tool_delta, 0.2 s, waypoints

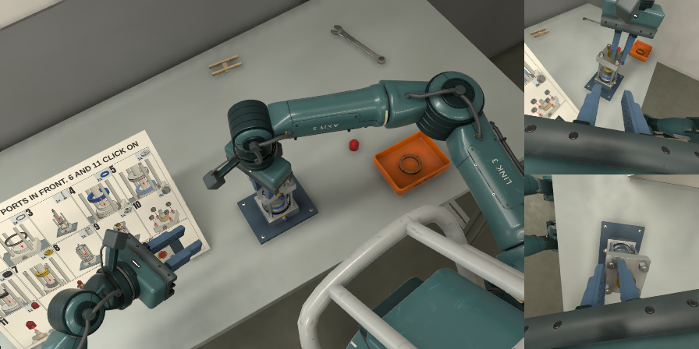R -91 850 431, -1 100 0, -76 0 65, 18. L -214 790 310, 58 47 66, 75 1 -66, 30. Base. Camera 1019, -10 88 47, 99 11 0

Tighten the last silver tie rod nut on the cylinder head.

R500500507500500442500 L500500500 B500500500
